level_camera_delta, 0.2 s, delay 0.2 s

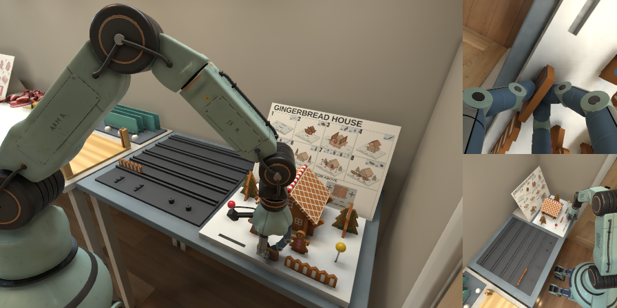R 98 529 459, 1 100 1, 51 -1 86, 3, tips 0 -13 146, 6 5 143, -6 5 143. Base. Camera 573, 0 49 87, 100 -1 0

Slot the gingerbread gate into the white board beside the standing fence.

R502502502493500504497t500514493i487491491m512491490 B500500500
